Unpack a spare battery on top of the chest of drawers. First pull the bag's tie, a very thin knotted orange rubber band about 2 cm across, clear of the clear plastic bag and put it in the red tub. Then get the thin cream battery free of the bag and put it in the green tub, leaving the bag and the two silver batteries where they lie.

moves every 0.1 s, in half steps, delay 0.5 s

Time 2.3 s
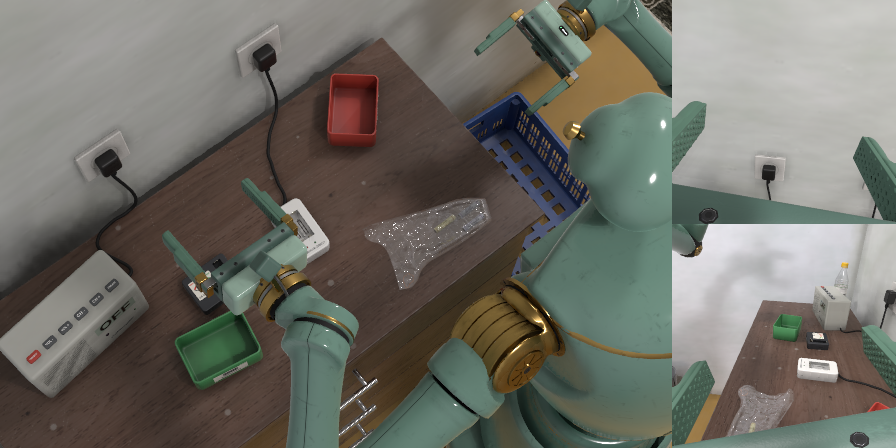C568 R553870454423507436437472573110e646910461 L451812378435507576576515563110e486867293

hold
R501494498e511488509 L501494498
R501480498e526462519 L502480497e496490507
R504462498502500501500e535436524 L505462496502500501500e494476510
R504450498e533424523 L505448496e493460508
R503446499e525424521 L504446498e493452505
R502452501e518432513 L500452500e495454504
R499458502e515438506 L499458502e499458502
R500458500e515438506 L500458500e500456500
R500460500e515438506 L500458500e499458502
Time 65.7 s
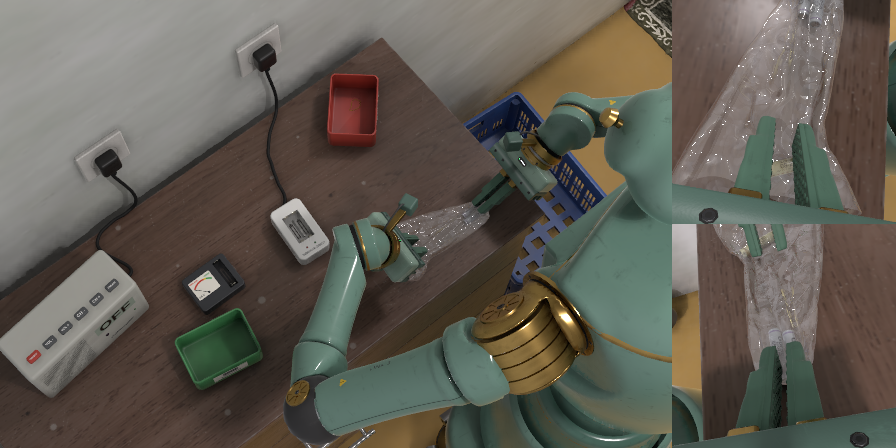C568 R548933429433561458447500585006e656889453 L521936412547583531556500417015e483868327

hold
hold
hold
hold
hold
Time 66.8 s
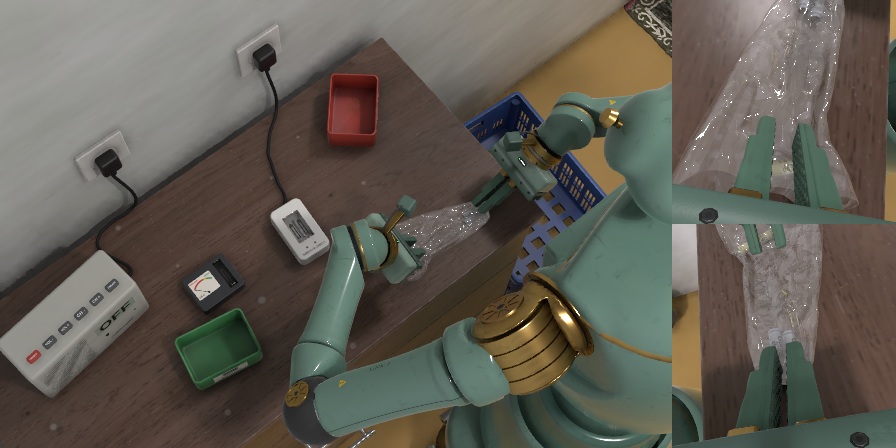C568 R548933429433561458447500585006e656889453 L521936411547583531555500417015e483868327

hold
hold
hold
hold
hold
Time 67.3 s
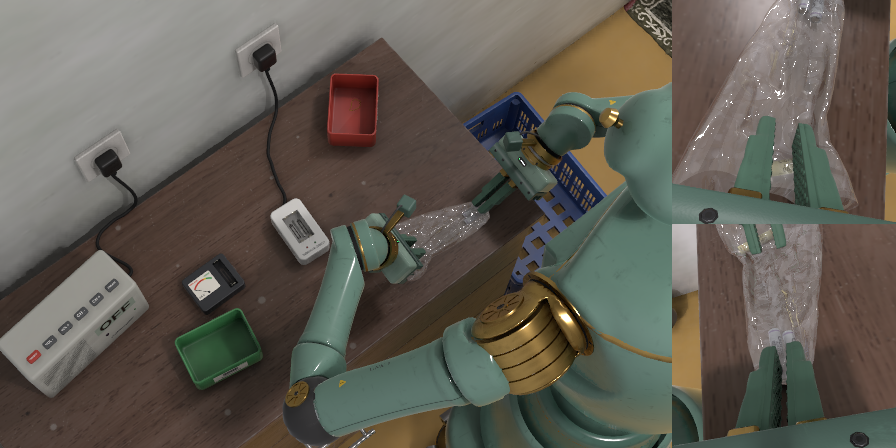C568 R548933429433561458447500585006e656889453 L521936411547583531555500417015e483868327

hold
hold
hold
L499500493500508500504
L496500486500514500500
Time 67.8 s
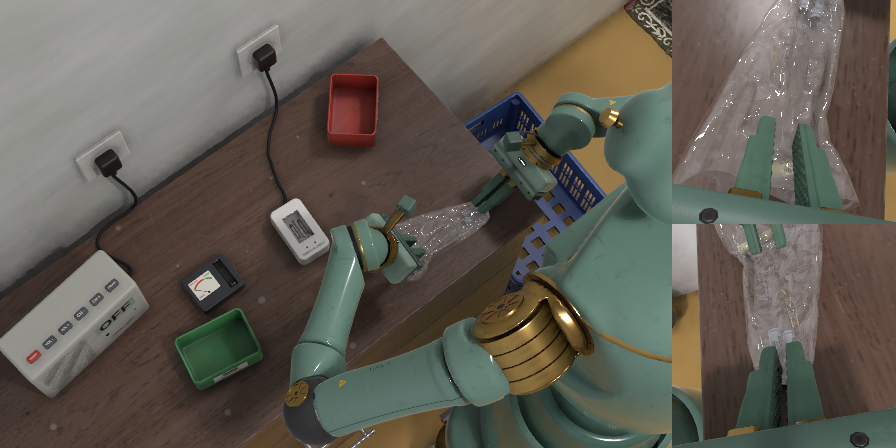C568 R548933429433561458447500585006e656889453 L521936411547583531555500417015e483868327

L493500484500514500500
L490500485500512500500
L486500488500508500500
L484500488500504500500
L483500490500504500500
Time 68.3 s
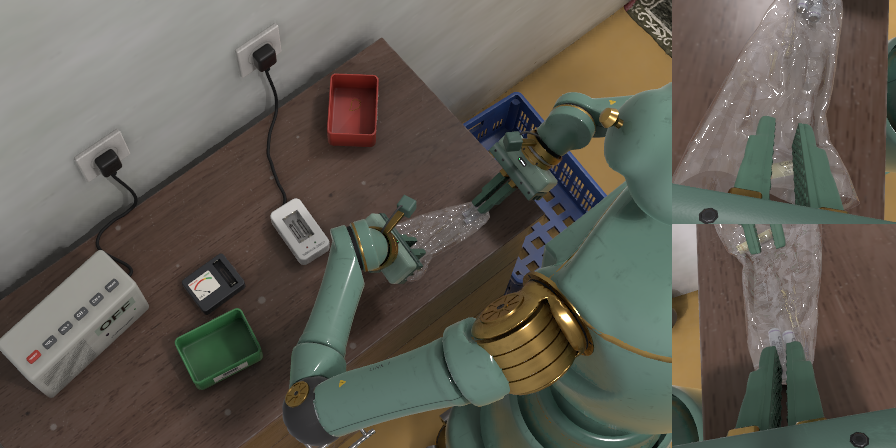C568 R548933429433561458447500585006e656889453 L521936411548583530554500416019e482867327

L483500490
L484500491498504499500
L484500491
L484500491499504502500
L486498492
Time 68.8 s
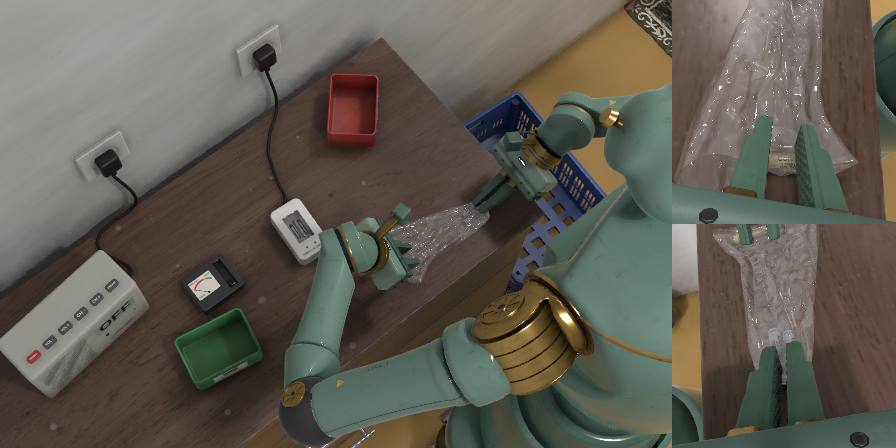C568 R548933429433561458447500585006e656889453 L518936407550582526546500411019e481865326

L491498495500502500500
L497500498
hold
hold
hold
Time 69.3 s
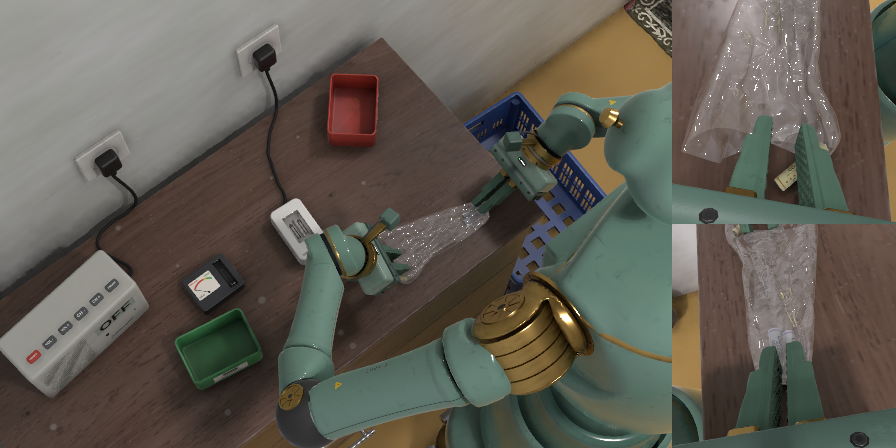C568 R548933429433561458447500585006e656889453 L514936405551583524543500410019e480864325

hold
hold
L498482499500502500500
L497468498500506500503
L495472493501512498500
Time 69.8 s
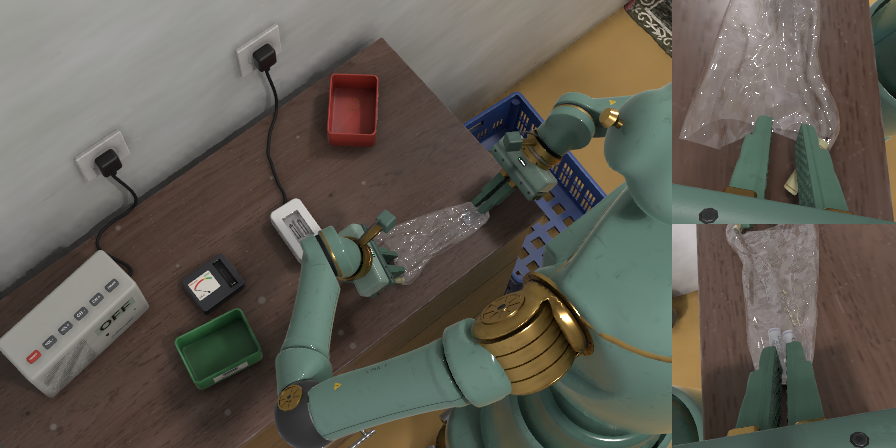C568 R548933429433561458447500585006e656889453 L513936404551583523542500409019e480863324

L497484485500520496500
L498492480501528494503
L497494477501530494500
L497494477501530494500
L498494480501526494500
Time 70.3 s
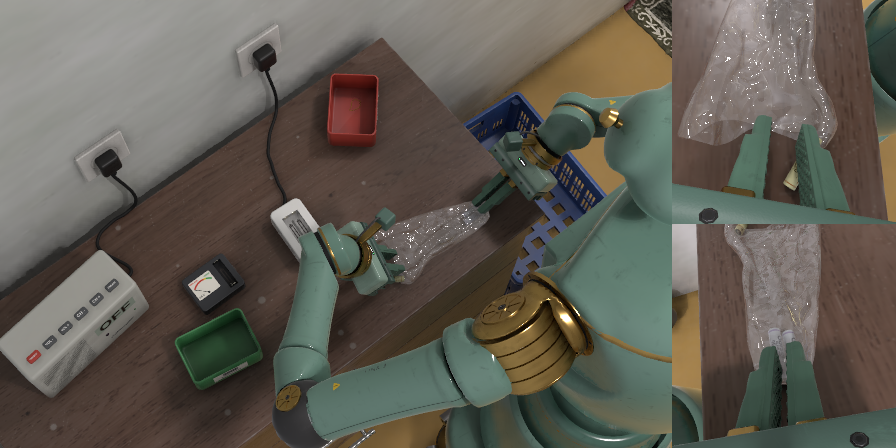C568 R548933429433561458447500585006e656889454 L512933404552583523540500408022e479862324

L499496486500520496500
L499498490501514498500
L499498495500508500500
hold
hold
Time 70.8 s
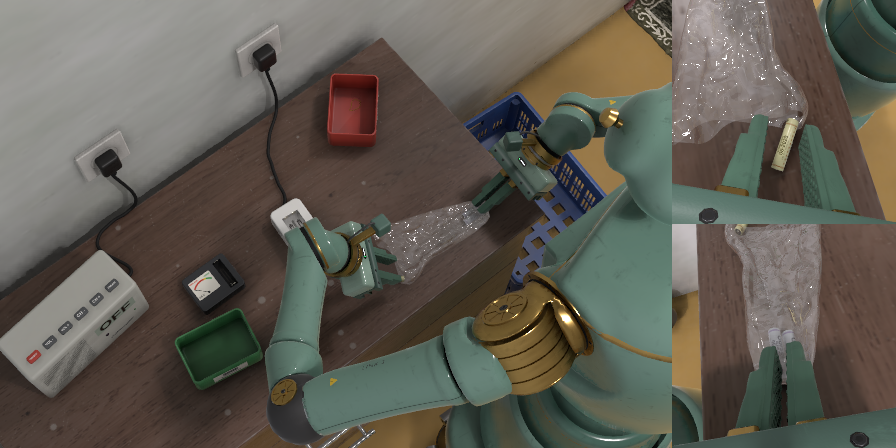C568 R548933429433561458447500585006e656889454 L511930399559580510517500402025e478859326

L500514500500498500497
L502528501499498502500
L503532502501498503500
L502530504501498503500
L499518502
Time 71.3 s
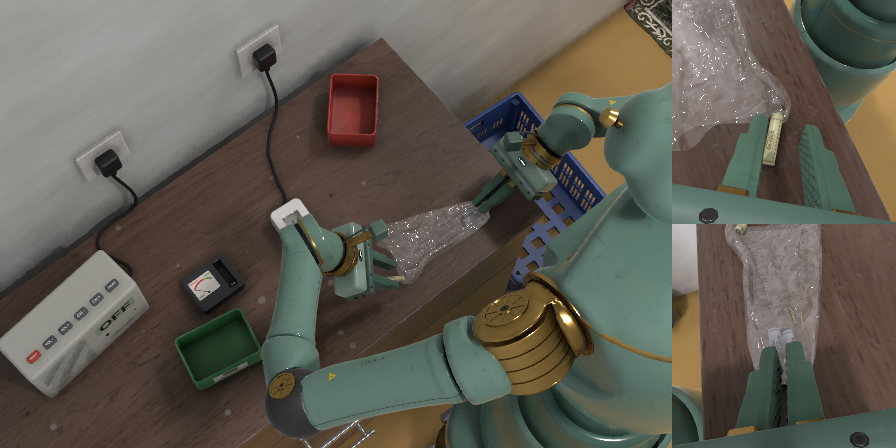C568 R548933429433561458447500585006e656889454 L511929396562579504506500400025e477859327

L500506500
hold
L500500500500500500478
hold
hold
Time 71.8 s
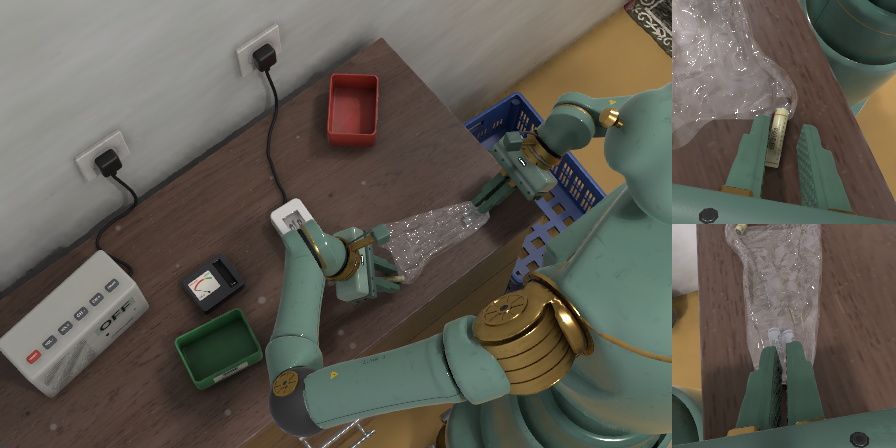C568 R548933429433561458447500585006e656889454 L511936397561579505508500400022e479862329

hold
hold
hold
hold
hold
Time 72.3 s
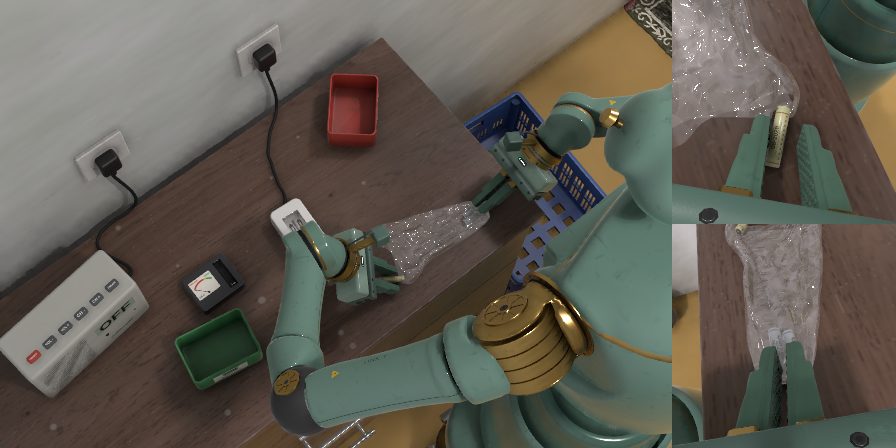C568 R548933429433561458447500585006e656889454 L511936397561579505508500400022e479862329

hold
hold
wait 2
L486490497
L469478494499498502500
L456460489499492502500
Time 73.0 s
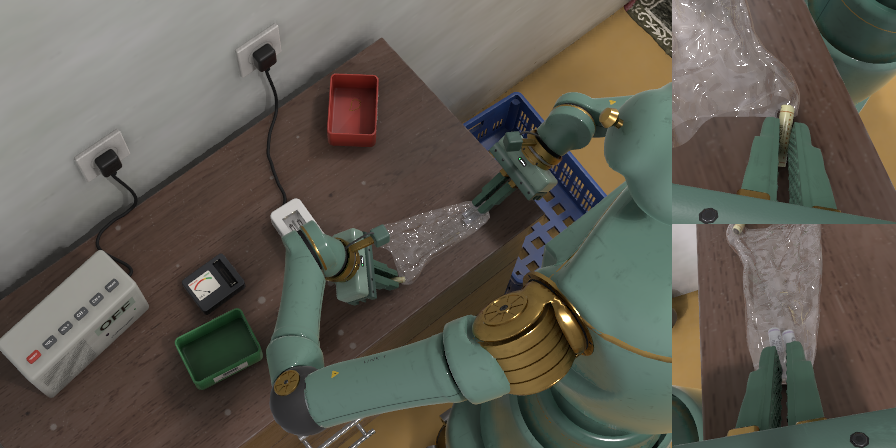C568 R548933429433561458447500585006e656889454 L511936397561579505508500400009e479862329

L450448483499488502500
L440440475499484502500
R501502498 L432440470499480502500
R501488498 L423452465499476502500
R500470500500500500504 L416468461499472502500
R501458503500500500500 L411484458499472502500
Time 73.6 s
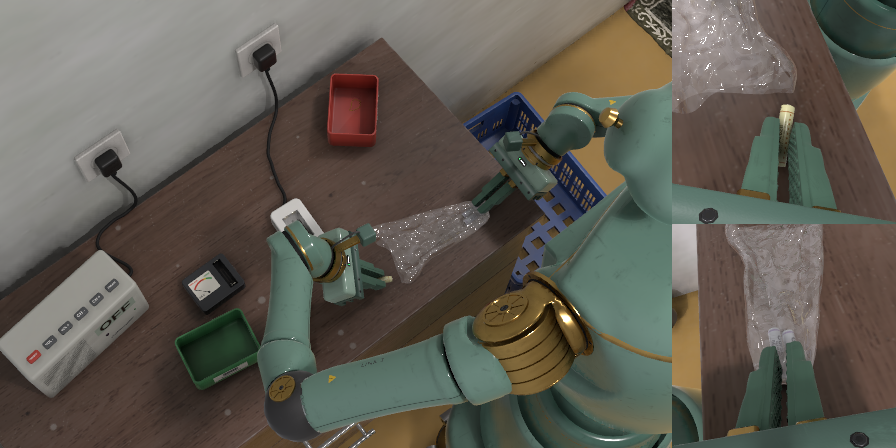C568 R548933429433561458447500585006e656889454 L504930395559580507512500401009e477858326

R503454502501500498533 L407494456498472503500
R508444507503500495500 L406498455498470503500
R512432511504500493527 L407498456498470503500
R514424515505500491500 L407498456497472505500
R514424515505500491500 L407498456497472505500
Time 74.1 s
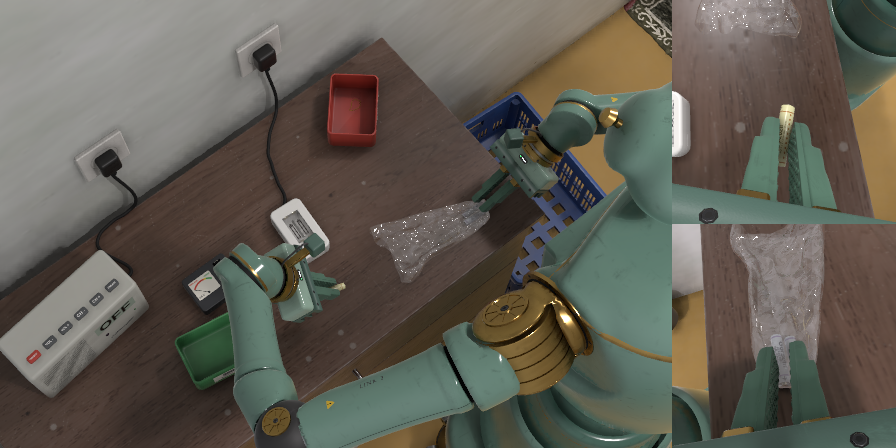C568 R548929429433561458447500585010e657888454 L484918386555581519533500406009e476847314

R514438512505500491500 L411498458498472503500
R509456508503498495500 L416498461498474503500
R504478505e496494507 L434498470498480503500
R502492501 L455498479498486503500
L476500489
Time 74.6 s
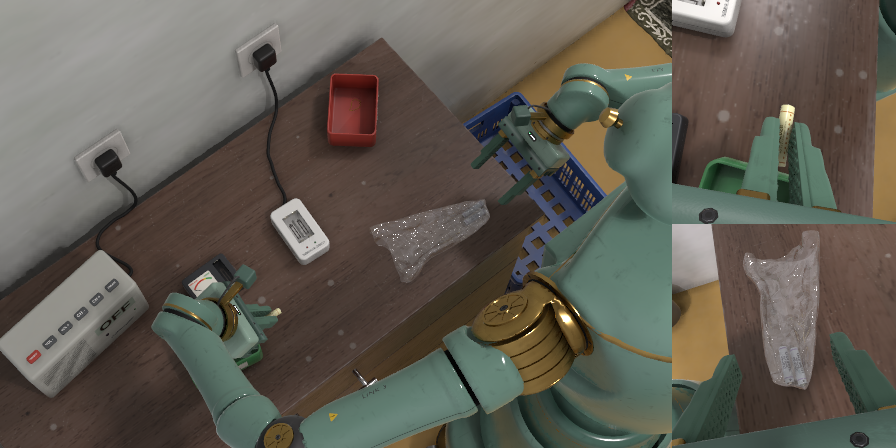C568 R550912432436566461447500585066e657883461 L459917375546583531557499418009e476842308

L493500496499498502500
hold
hold
L502518501500502500500
L503540502501506498500
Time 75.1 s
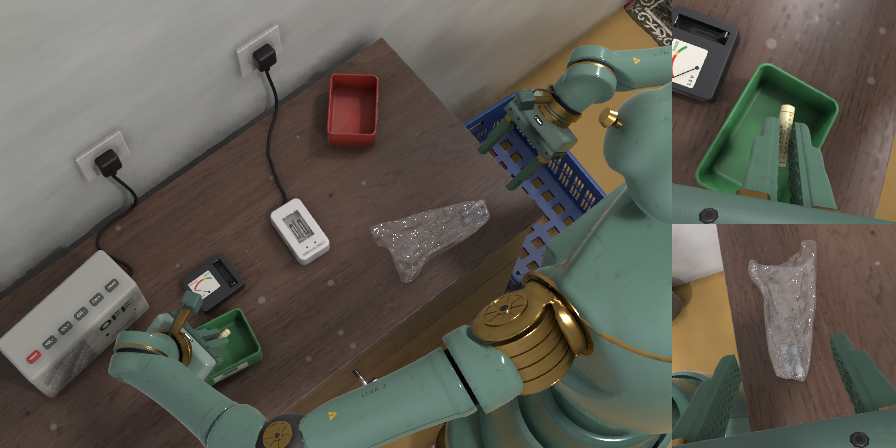C568 R552904433439569462447500585066e656879466 L441917366538584538571500430009e476842309

L504556505503508499500
L502558504503508499500
L503550502500506500500
L502536501500504500500
L502528501
